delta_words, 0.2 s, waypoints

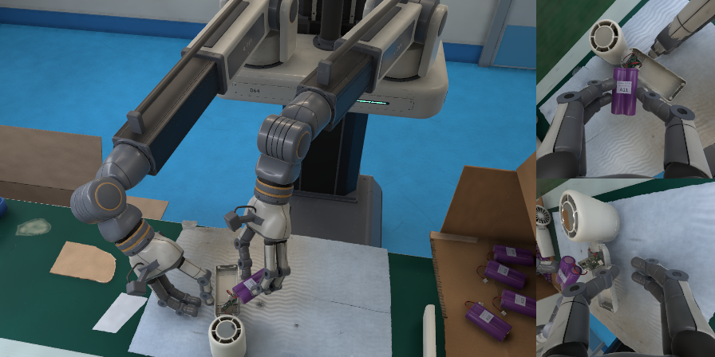R -123 721 459, 58 78 -23, -80 60 2, 15, tips 0 -17 146, 12 15 147, -12 16 147. L -28 673 471, -20 89 -42, -60 23 77, 28, tips 0 22 145, 12 -21 146, -12 -25 146. Camera 1503, 0 68 73, 100 1 0

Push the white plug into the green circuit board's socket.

R right 4 away 1 open 1i500500500m500500500 L right 7 up 1 near 7 tipaway 1 cw 10 tipright 1 close 15t500488496i500505499m500514495
